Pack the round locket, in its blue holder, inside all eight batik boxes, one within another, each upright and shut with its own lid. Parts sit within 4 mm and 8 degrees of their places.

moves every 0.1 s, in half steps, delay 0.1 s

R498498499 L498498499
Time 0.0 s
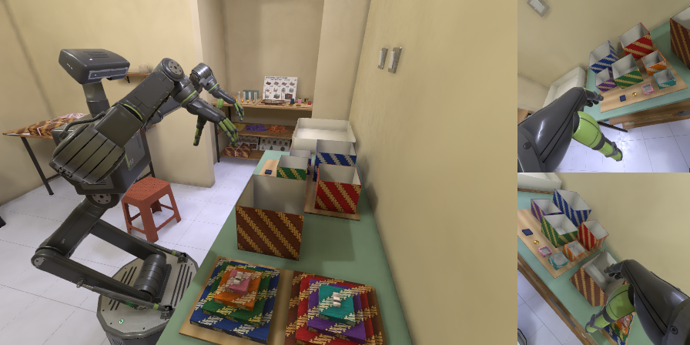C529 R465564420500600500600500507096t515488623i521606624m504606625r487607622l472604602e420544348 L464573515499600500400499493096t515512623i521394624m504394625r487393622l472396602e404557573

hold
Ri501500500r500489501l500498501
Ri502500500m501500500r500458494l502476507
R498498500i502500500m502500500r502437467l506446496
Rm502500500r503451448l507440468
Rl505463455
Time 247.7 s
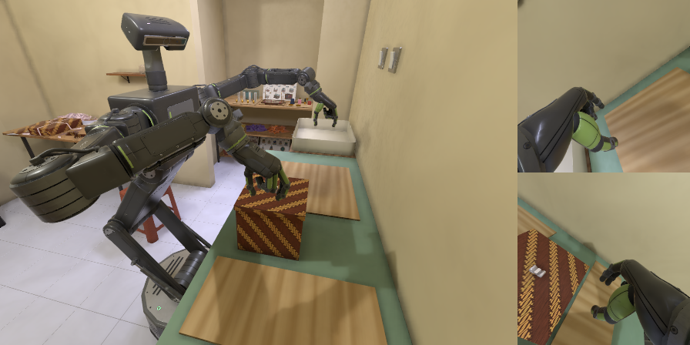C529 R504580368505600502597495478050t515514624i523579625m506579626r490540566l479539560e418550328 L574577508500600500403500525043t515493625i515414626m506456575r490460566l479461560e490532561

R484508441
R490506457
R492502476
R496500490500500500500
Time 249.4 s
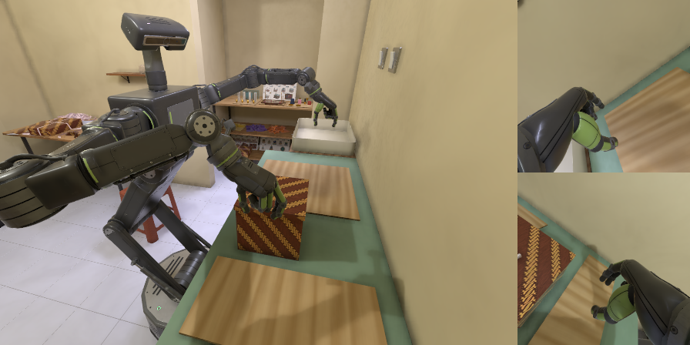C529 R501582356505600502597495478050t515514624i523579625m506579626r490540566l479539560e407551327 L574577508500600501403500525043t515493625i515414626m506456575r490460566l479461560e490532561

hold
hold
hold
hold
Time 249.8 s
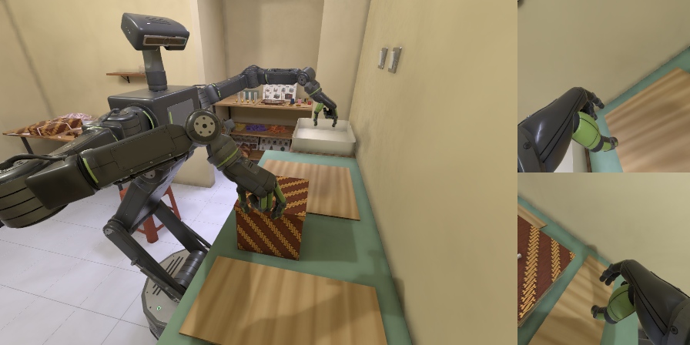C529 R501582356505600502597495478050t515514624i523579625m506579626r490540566l479539560e407551327 L574577508500600501403500525043t515493625i515414626m506456575r490460566l479461560e490532561

done
